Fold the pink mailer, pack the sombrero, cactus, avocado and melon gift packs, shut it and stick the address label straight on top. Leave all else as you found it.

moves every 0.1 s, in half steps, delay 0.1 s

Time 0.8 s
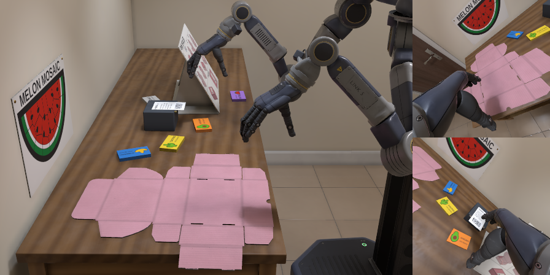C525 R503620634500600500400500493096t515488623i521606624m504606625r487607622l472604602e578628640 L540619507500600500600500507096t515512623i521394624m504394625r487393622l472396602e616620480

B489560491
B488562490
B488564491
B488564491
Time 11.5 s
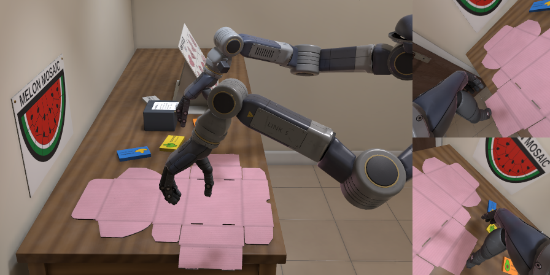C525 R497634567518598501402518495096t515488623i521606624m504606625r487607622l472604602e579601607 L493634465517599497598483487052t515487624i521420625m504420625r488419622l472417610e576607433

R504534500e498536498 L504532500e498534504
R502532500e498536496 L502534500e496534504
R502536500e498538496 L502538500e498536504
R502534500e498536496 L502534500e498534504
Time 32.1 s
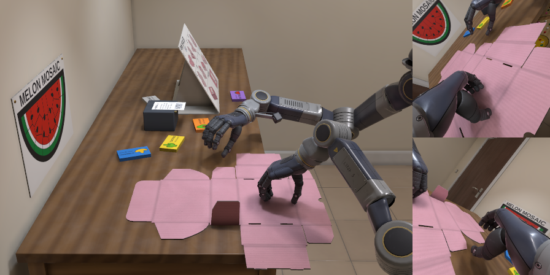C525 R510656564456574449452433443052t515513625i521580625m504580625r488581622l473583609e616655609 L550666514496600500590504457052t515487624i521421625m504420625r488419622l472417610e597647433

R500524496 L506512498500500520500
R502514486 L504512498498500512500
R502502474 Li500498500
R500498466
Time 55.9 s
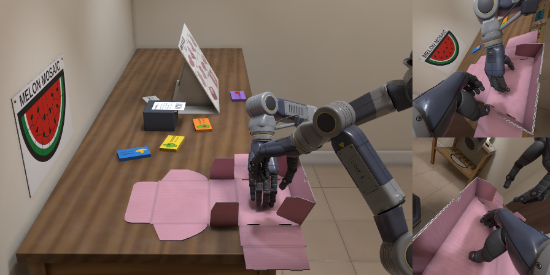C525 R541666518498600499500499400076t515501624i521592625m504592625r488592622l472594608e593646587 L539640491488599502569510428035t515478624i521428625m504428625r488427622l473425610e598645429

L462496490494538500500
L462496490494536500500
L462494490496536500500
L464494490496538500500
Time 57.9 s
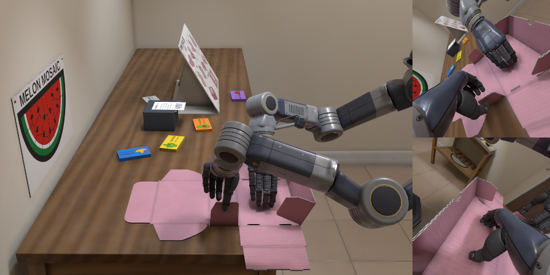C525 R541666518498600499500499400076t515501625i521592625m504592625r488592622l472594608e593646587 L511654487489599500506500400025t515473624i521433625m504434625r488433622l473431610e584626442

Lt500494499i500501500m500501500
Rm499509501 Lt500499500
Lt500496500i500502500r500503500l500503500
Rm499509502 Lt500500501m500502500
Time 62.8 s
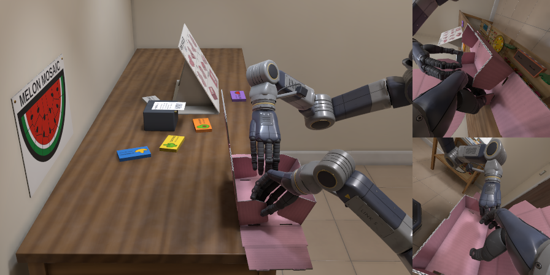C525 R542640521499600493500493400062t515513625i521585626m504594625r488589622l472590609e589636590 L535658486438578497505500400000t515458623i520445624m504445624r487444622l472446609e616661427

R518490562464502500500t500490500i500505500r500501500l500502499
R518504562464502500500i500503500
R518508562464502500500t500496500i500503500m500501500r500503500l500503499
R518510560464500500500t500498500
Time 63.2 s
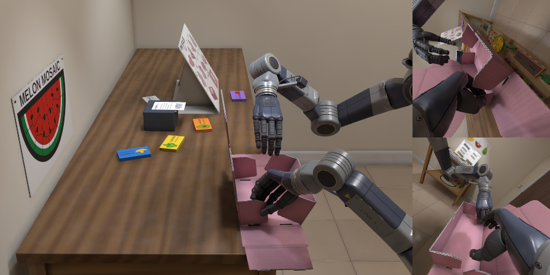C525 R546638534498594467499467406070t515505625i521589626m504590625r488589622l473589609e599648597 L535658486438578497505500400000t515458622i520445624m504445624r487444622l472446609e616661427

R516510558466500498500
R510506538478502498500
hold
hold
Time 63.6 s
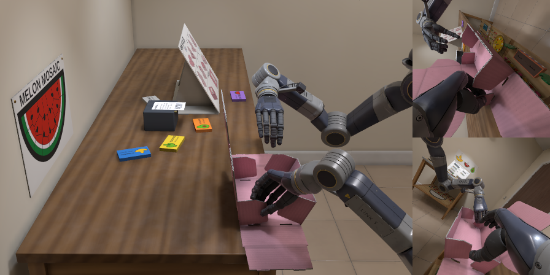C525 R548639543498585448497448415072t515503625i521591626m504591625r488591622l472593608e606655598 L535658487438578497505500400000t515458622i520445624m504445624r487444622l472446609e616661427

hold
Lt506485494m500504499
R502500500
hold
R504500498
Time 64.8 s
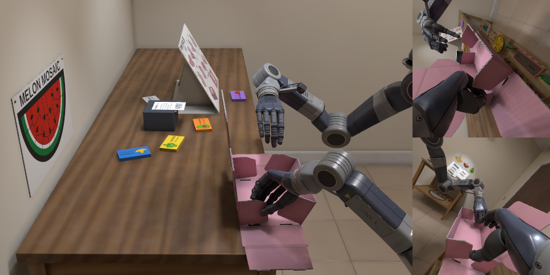C525 R548639543498586449497448414073t517504625i521592625m504591625r488592622l472593608e606655598 L535658487438578497505500400000t515458623i520445624m504445625r487444622l472446609e616661427

Rt552567470i505543478m500549486r497531493l493516491
Rt522576455m501544483r495545479l491522486
Rt491562460i502517487m501529483r496536479l490525479
Rt483535476i501509491m500512491l493517484
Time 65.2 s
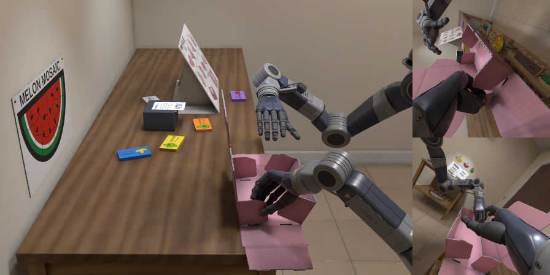C525 R548639543498586449497449414044t575579590i526635605m504642613r484632609l465609599e606655598 L535658487438578497505500400000t515458623i520445624m504445625r487444622l472446609e616661427

Rt486515490i501507493m500509492r499507493
Rt492504499m500506494r500503497
R500516500500498500500
R496552500500496500500t498501501e514516498
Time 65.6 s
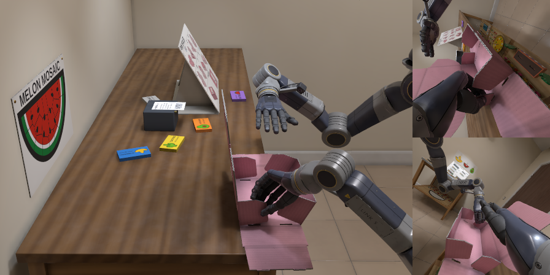C525 R548639543498586448497448414030t557603574i527644597m504653604r482645598l460620589e606655598 L535658487438578497505500400000t515458623i520445624m504445625r487444622l472446609e616661427

R494576500m500499500e522524496
R494580502500498500500m500499500
R496572502t498501499m500503495
R498560500500498502500t499500500
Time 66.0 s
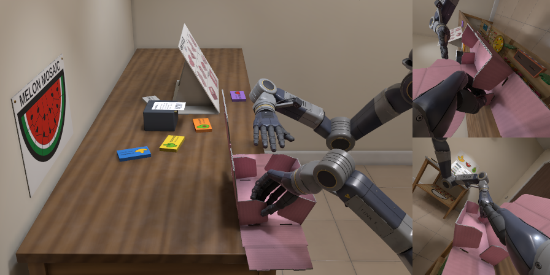C525 R547655543500586448499448414027t556604575i527644596m504648609r483645597l460620589e611661596 L535658487438578497505500400000t515458623i520445624m504445625r487444622l472446609e616662427

R500544500
R496530500t501500500
R490518500
R484510498
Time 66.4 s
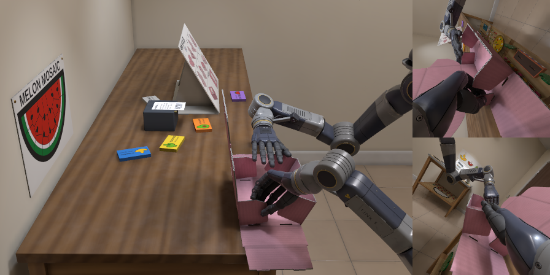C525 R546664544500585448500448415028t556604574i527644596m504650606r483645597l460620589e612662595 L535658487438578497505500400000t515458623i520445624m504445625r487444622l472446609e616662427

R478510498m500499500
R476510498t501499501m500503496
R478512498m500504495 Lt507485493l499500500
R480512498
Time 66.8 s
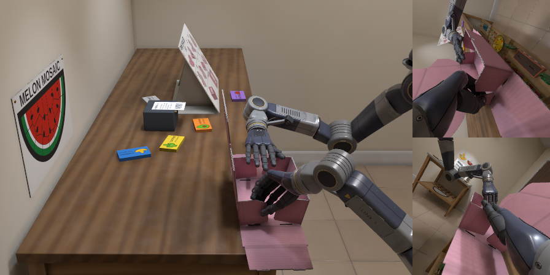C525 R541666543500585448500448415026t555605573i527644596m504649608r483645597l460620589e608659594 L535658487438578497505500400000t515458623i520445624m504445625r487444622l472446609e616662427

R486514496502500496500t501498502 Lm501505498l501501500
R498518496502500486500t502498502
R508520494502500482500
R510526490502500480500t502498502m500499500l499502498
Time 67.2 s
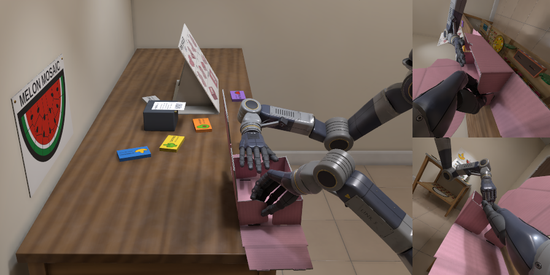C525 R539667543505585448497448415028t555604574i527644596m504650606r483645597l461622586e606658594 L536658486438578497505500400000t516458622i520445624m504444625r487444622l472447610e616662427

R510532484502500480500t502498502m500503496l498501498
R506532478l498500499 Lt505485494l499500500
R504532480
R504532488l497498502
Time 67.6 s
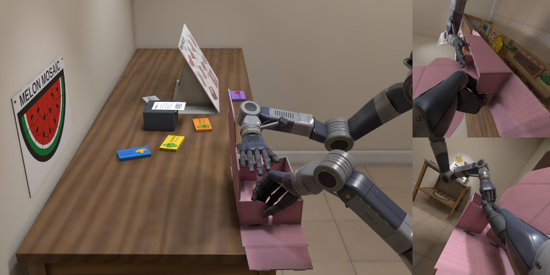C525 R540668540509585447495448415028t555604575i527644596m504650607r483645597l461626581e606658592 L536659486438578497505500400000t517458622i520445624m504445625r487444622l472447610e616662427

Rt502499501l497497502
Rl497497502 Lt503485494i500508498
Rl498496503
Rt501499501l498497502
Rl498497502 Lt501491497i500504498m500503499r500501500
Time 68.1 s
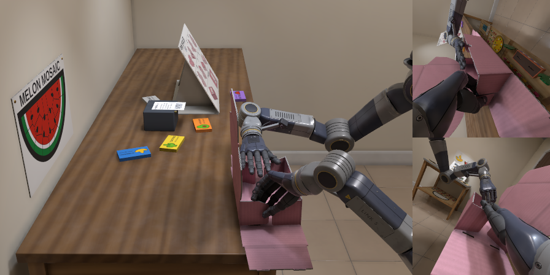C525 R540668539508585447495448415028t557604574i527644596m504650606r483645597l460626581e606658592 L536659487438579497505500400000t518458623i520445625m504445625r487444622l471447610e616662427

Rl498497501 Lt500499500i500500499m500501500r500501500
Rt501498502 Lt500501500i500498500m500499500r500499500l500498500
Rl498498501 Lt500502500i500497500m500497500r500497500
Rt500498504l500495504 Lt501503499i500496500m500496499r500496500l500497500
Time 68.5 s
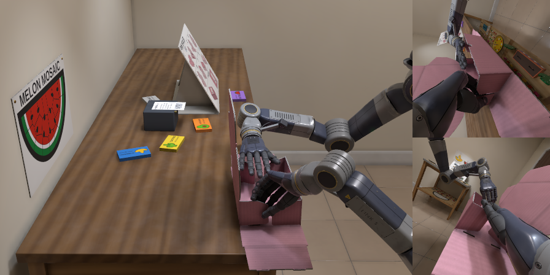C525 R540669539510585448494448415027t556605572i527644596m504650606r483645597l458625580e606658592 L536659486438579497505500400002t517460623i521443625m504443625r487443622l471446610e616662427

Rl500497504 Lt500508500i500493500m500492500r500491500l500490500
Rt499498505 Lt499510501r500492500l501485500
Rl500498503 Lt498509501i500495501m500495501l501491500
Rt500497504l500497504 Ll501495499
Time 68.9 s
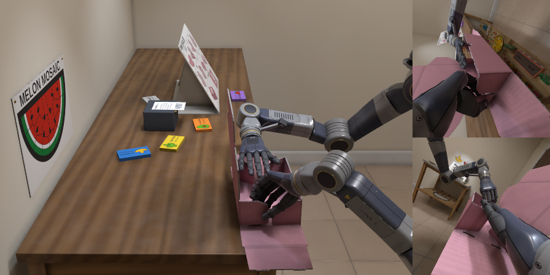C525 R540668539511584448494448415028t558604573i527644596m504650606r483645597l459624581e606658592 L536659486438579497505500400019t516469624i521436625m504435625r487434622l472433610e616662427

Rt500497504l500497505
Rt499497505l500497505
Rt499497505
Rt501497504l500496505
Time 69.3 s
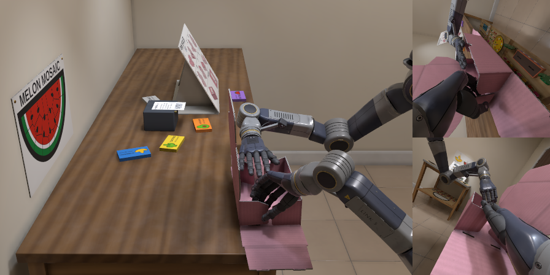C525 R540668539511585448494448415028t555604574i527644596m504650606r483645597l460624583e605658592 L536659486438579497505500400022t516471624i521435626m504435625r487434622l472432609e616662427

Rl500496505
Rl500496505 L506486502t499504501i500497500m500497500r500497500l500497500
Rt502497504l500496505 L518456502
Rt503497504 L526438498506494498500t500506500i500495500m500494500r500495500l500495500
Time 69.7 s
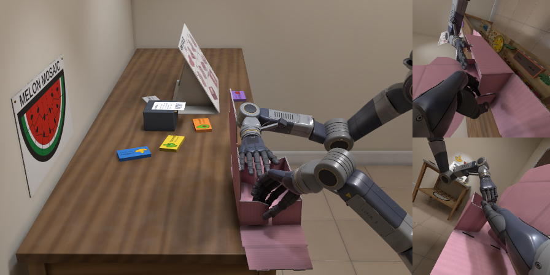C525 R540668539511585448494448415028t556603575i527644596m504650606r483645597l460623584e605658592 L537655486438579497505500400027t515474625i521432626m504433625r487432622l472430609e614660426

Rl499497504 L526442490514486494500m500496500
Rt499498503 L524454484522478490500t500505500i500495500m500495500r500495500l500495500
Rl499496505 L524464478528470486500
Rt498498504 L524472474534466484500t500505500i500495500m500495500r500495500l500495500
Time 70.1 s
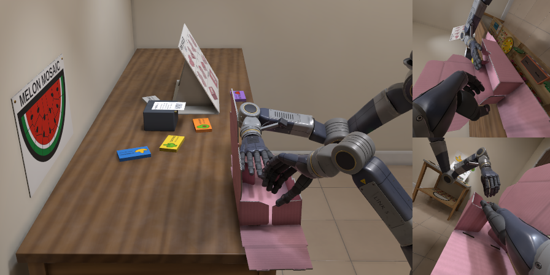C525 R540668539510585448494448415028t555604575i527644596m504650606r483645597l461624584e606658592 L544644483444583500522515403037t515479625i521427626m504427625r487426622l472424609e615660425

Rt499499503 L524478470536464486500e536524502
L528488468536464490500t500505500i500495500m500495500r500495500l501495500
Rt500498502 L532502468536466494500t500504500
Rt500498503 L536516466534470500500t500506500i500495500m500495500r500495500l501496500
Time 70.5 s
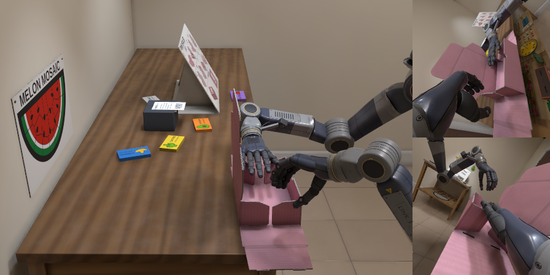C525 R540668539510585448495448415028t555604575i527644596m504650606r483645597l461623585e606658592 L550641476449586510548537420048t515484624i521422626m504422626r487421622l473419609e626668428

Rt501498503l498496505 L540530464530474508500t500504500i500496500l500497500
Rt500498503 L544540464526476512500t500505500i500494500m500495500r500495500l500494500
Rt501498502l498496505 L544540466524478514500m500496500
Rt500498503l498493507 L542540468524478514500t500504500m500496500r500496500
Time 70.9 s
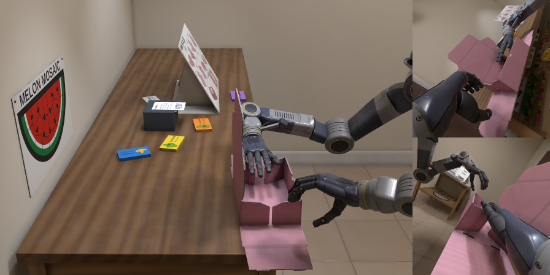C525 R540668539509585448495448415028t554604575i527644596m504650606r483645597l461624585e606658592 L560648468440578518557558441059t515490624i521416626m504416626r487416622l473413609e651681452

Rt502498502 L540542468524478514500t500504500i500497500m500496500r500496500l500497500
Rt501499502l498495505 L540544468524478516500l500498500e554472668
Rt502499501l497497502 L542546466524478516500t500505500i500495500m500496500r501496500e532456654
Rt503499501 L544548466526478514500t500503500l500498499e514448628
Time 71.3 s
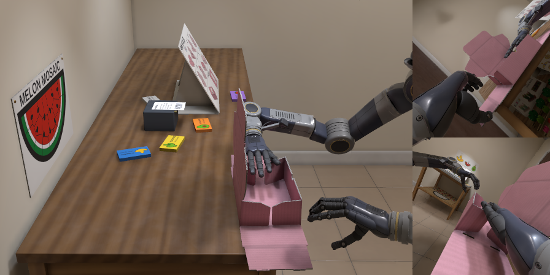C525 R540668539508585448496448415028t555604575i527644596m504650606r483645597l461621588e606658592 L569657460427565520556574464067t515494624i521412626m504412626r487412622l473410609e665676488

Rm500499500l497498501 L542560466528478514500t500505500i500495500m500495500r500495500l500495498
Rt503497502m500503496l496498500 L534572466526480514500
Rt503498502m500504495l496498500 L514584476518486510500t500503500i500497500m500497500r500497500
Rt504498501l496498500 L492590488510492504500
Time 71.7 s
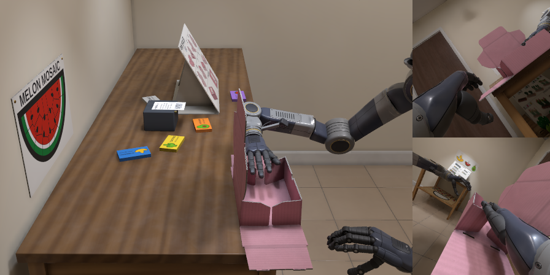C525 R540668539508585448496448415028t554604575i527644596m504649607r483645597l461622587e606658592 L576671454418553519552585486076t515499625i521407626m504408626r487407622l472406607e664667504

Rl497498500 L470582496e490512486
Rl497498500 L454564498500500500500e488520474
Rt503498501l497498499 L442534498e492520468
Rm500499500l497499498 L440508498
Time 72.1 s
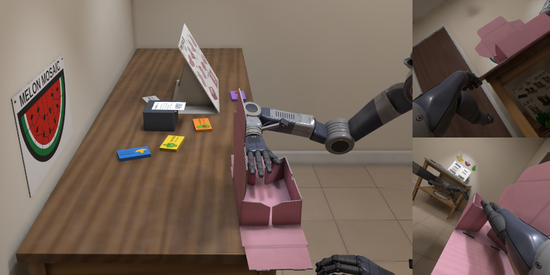C525 R540668539509585448496448415028t556604574i527644596m504650606r483645597l460623585e606658592 L567684453417552519551585488078t515499625i521407626m504407626r488406622l473405607e662671499

Rm500503496l497497500 L462498500
Rm500504495l498499500
Rt501497504
Rl500499502 L500500500
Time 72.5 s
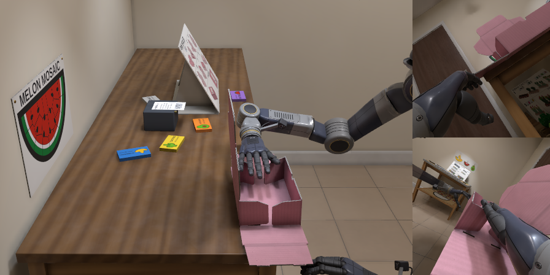C525 R540668539511585448494448415027t556604572i527644596m504650606r483645597l458624582e605658592 L562684453417553519551585488078t515499625i521407626m504407626r488406622l473405607e662672496

Rt501497505l500498503 L498498500t500499500i500502500m500501500r500501500l500501501
Rt501497505l501498504 L496472500500508500500t500495500
Rm500499500 L494444500500516500500t501486501i500506501m500503500r500503500l500503501
Rm500503496l501497505 L492434500500524502500t501476499i500511500m500507499
Rt500497504 L488434504500532506500t502473497i500514500m500509499r500505500l500502501
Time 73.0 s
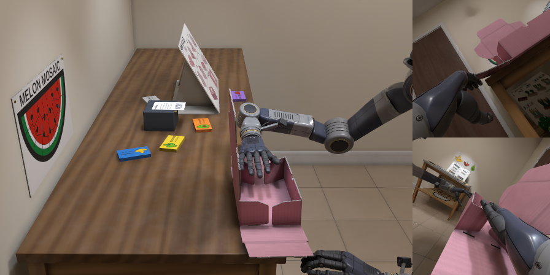C525 R540668539511585448494448415027t557604574i527644596m504648608r483645597l459624582e605658592 L561676453419552526550585484065t515491625i521411626m504410626r488408622l473409609e662676489

Rt500497504 L480436510498536508500t501479496i500513499m500509499
Rt499497504l500496505 L476438514496534508500t499514500i500497499m500500501r500505500l499500500
L472440522494532508500l499500500
Rt503497504l499498503 L470442528494530508500t499514502i500498500m499501501r500508500l500507500
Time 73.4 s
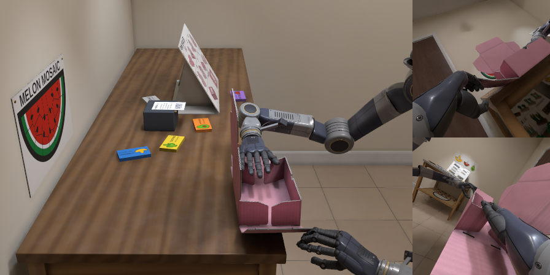C525 R540668539511585448494448415028t555604574i527644596m504650606r483645597l460624584e605658592 L557662456425549545539587470044t516478624i521420625m504418625r488414622l472411609e658681467

Rt505496503l499497503 L466450534494526510500t500506500i500498500m499500500r500502500l500501500
Rt503497503l499496504 L460460540496524512500t500500501i500501500m500502499r500502500l500501500
Rt499497504l499496505 L456466544496524512500t500501500l500501500
Rt502497504l499498503 L456468546496522512500r500502500
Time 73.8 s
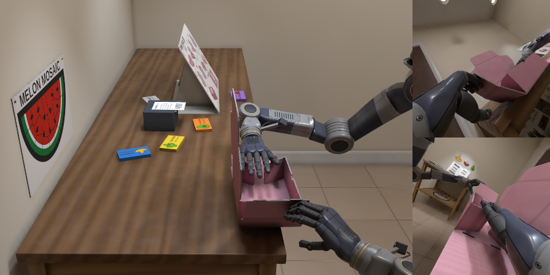C525 R540668539511585448494448415028t556604574i527644596m504650606r483645597l461623584e605658592 L550651464432545558525588460054t515488625i521420625m504418625r488418622l472414609e651680448

L458476550498520514500t500494499i500502500m500501500l500503500e458484442
Rt503497503l499496505 L458484554502516514500t501488499i500505500m500503500r500502500l500502500e458484456
Rt499498503 L460492550502512512500t501481497i500509499m500505499
Rl499495506 L468498546500510510500t500503500i501498500m500501500
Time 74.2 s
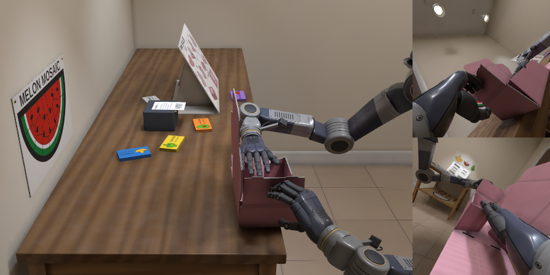C525 R540668539510585448494448415029t556603575i527644596m504650606r483645597l460624584e605658592 L540646475437539567510590457043t516480624i520424625m504421625r488419622l472418610e641677438

Rt499499503 L474504540500506508500i501494501
Rl498496505 L478506536498504508500t499510502m500499501r500502500l500501500
Rt499499502 L482508532492500506500i500495501
R504530500t499499502l498497504 L484510528486496506500t500497500i500501500m500503500r500503500l500501500
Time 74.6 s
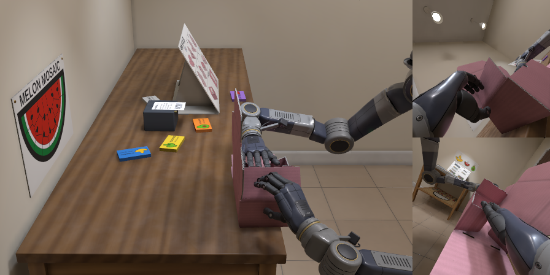C525 R540668539510585448495448415028t555604575i527644596m504650606r483645597l460624584e606658592 L535647483438536570502590456048t515484624i521422626m504421625r488421622l472419610e636675437

Rl498495505 L488510522480494506500t500493499i500504500m500501500r500503500l500504500
Rt499499502l499494506 L490512516474490504500t501484497i500510498m500503499r500505500l500506500
L492512508474490504500t502479496i500514498m500505499r500505500l500506500
Rt498499501l498496504 L494512506476490506500t501488498i500510499m500503500
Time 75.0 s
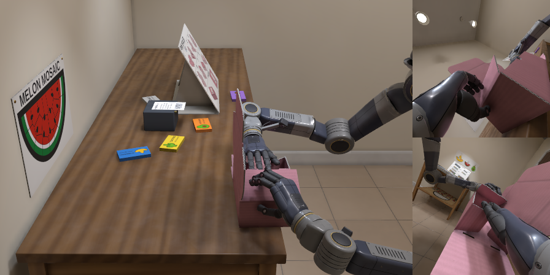C525 R540668539509585448495448415028t553604575i527644596m504650606r483645597l460623586e606658592 L533649487433544560502582442038t515477623i521424625m504424625r488425622l472424610e635675436

Rt498500501l498496503 L494514508476490508500t501496500i500506500r500504500l500504500
Rt498500501 L494514510478490506500t500501501i500502500
Rl498497503 L494512508486494504500t501502501
Rt498500501l498497502
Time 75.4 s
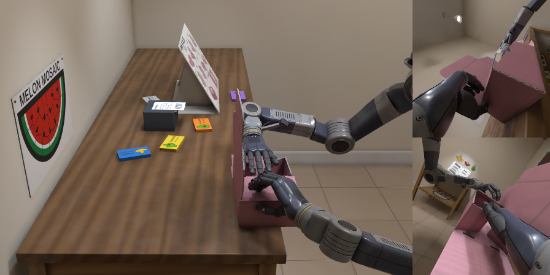C525 R540668539508585448496448415027t550605575i527644596m504650606r483645597l460622587e606658592 L532650487426548547502571430031t514472623i520428625m504426625r488430622l472428610e636675436

Rl498497502
Rt499500500l498497501 Lt501500500
Rl498498501 L496508504496500498500
Rt499500500l498498500 L496512506486498500500e498494488
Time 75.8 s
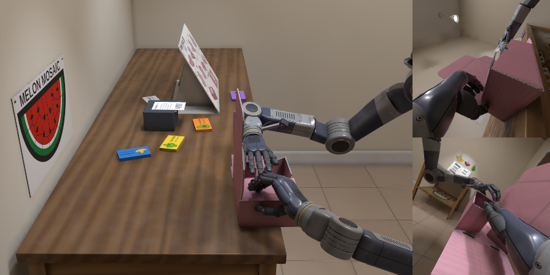C525 R540668539508585448496448415027t549605575i527644596m504650606r483645597l460622586e606658592 L532650487426548547502571429032t514473624i520428625m504426625r488430622l472428610e636675436

Rl498499499 L496516510474496502500
Rt500500501l498500498 L494518510466494502500
Rt500500501l498500498 L496518512462496502500
Rl498499498 L496524512460498500500
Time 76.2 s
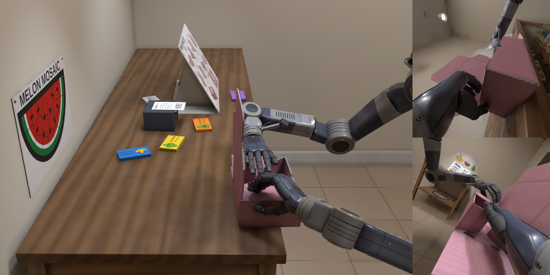C525 R540668539508585448495448415026t549606574i527644596m504650606r483645597l460624584e606658592 L532651487423554534502556417033t515474624i519425625m504426625r488430622l472428610e634673432

Rl498500498 L494528512460500498500
Rt499499502l498500497 L496526512460500498500
Rl499500498 L498524510460498500500t502497499
Rl500498501 L500526506460498500500t502493499i501506500m500503500r500503500l500502500
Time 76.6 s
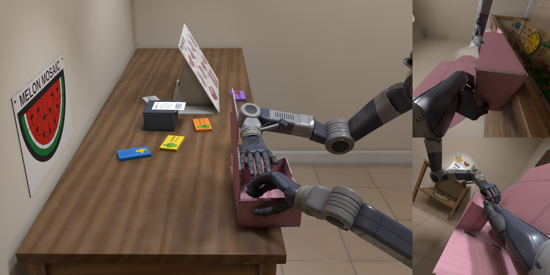C525 R540669539511584447494448415025t551607571i527644596m504650606r483645597l458626579e606658592 L531656489423561517503530405034t514475624i520427625m504426625r488430622l472428610e628669428

Rm500499500l500498503 L500526504462500500500t503491499e472478482
Rt497498505m500503496l500498504 L500522502466500498500t503490498i500506499
Rm500504495l501498504 L500518500472500498500t503488498i500506499m500503500r500502500l500502500
Rt497498505l501497505 L500514498480500498500t503488497i500507499m500503499r500502500l500503500
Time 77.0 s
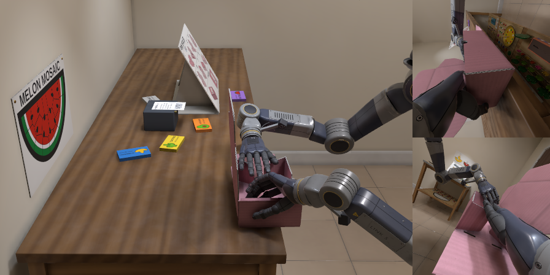C525 R540669539511584447493448415025t552606572i527644596m504649608r483645597l458626579e606658592 L531660489422562500503503400027t514472623i520431625m504429625r488433622l472430610e623664425

Rt497498506l501497505 L500510496486500498500t504488497m500503499
Rl500497505 L502506496t504488497i500507499m500503499r500502500l500503500
Rt497498506 Lt504488497i500506499m500503500
Rt498497505m500499500l500497504 L502504496t504487497i500507499m500503500r500502500
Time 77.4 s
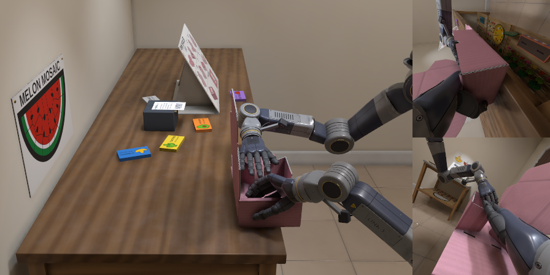C525 R540668539511584447494448415027t553605574i527644596m504650606r483645597l460625582e606658592 L531661487422562494503495400018t515467623i520435625m504433624r488435622l472434610e622663424

Rt498497505m500503496l500497504 L502502496t504486496i500507498m500504500r500502500l500502500
Rm500504495l500497504 L502502496t504485495i500509497m500504499r500503500l500503500
Rl499497504 L502502496t504485494i500510497m500504499r500503500
Rt497498504l499496505 L504500498t504484494m500503499l501502500
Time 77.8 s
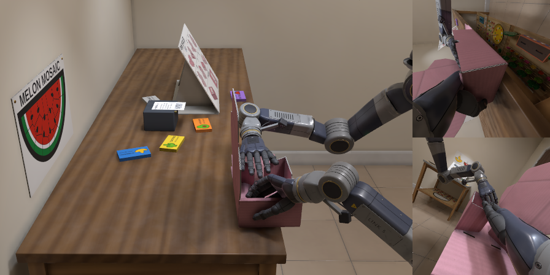C525 R540668539511584447494448415027t552605575i527644596m504650607r483645597l461624583e606658592 L531660486422563494504495400009t515462622i520439624m504437624r488438622l472436610e622663424

L504498500t504484494i500508498m500503500r500502500l501502500
Rt496499504l499496505 L504494500t504483493i500508498r500502500
Rt497499504m500499500l499496505 L504494502t504482492i500510497m500503499r500502500l500502500
Rm500503496 L502494502t504481492i499511496m500504499r500503500l500502500
